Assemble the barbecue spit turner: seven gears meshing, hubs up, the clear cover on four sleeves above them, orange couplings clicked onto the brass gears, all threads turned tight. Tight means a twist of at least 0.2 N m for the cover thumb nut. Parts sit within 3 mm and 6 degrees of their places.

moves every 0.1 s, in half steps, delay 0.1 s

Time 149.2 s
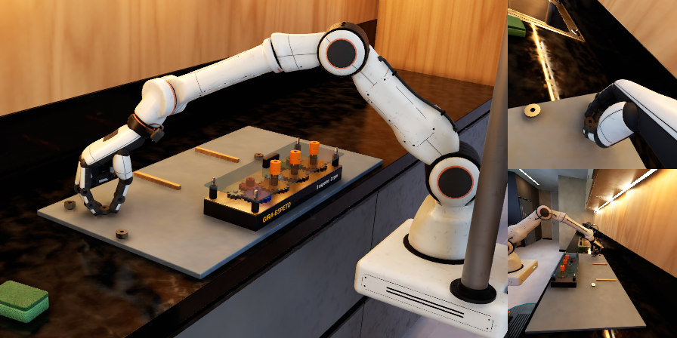C521 R421672639500600500401500489016t522549676i534587678m509586678r486558581l469559574e550572628

R545452495500510500500
R574454493500514500500
R600460487500518500500
R619468486500522500500
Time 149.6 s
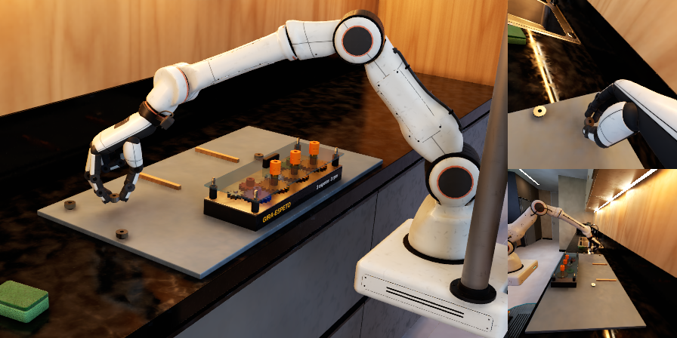C521 R432663638499600500400499497016t522549676i534587678m509586678r486560580l469560572e564559625

R625470484501524497500
R625470484500524496500
R627468485500524496500
R625470486500524496500
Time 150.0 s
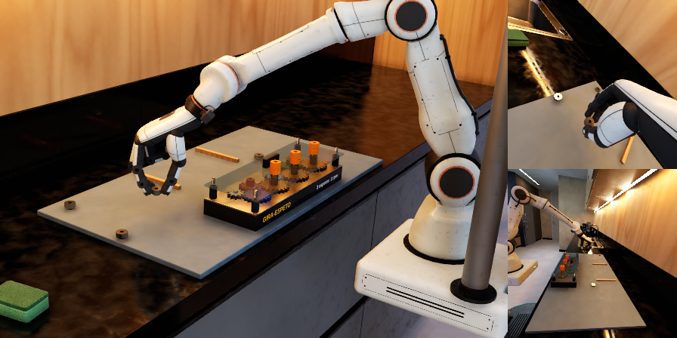C521 R458656635498600500401498515016t522549676i534587678m509586678r486560579l469560572e590548619

R625470486500524496500
R625470484500524496500
R627468485500526494500
R617470487500524494500
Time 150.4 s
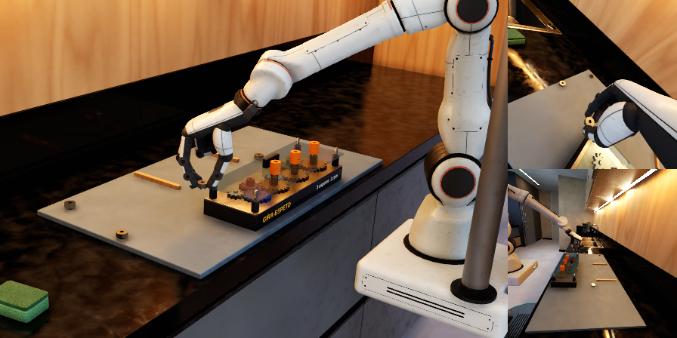C521 R485650631497600500406497533016t522549676i534587678m509586678r486560579l469560572e618545615

R601476489500520494500
R580482490500514494500
R558486495500510496500
R535492497500506496500
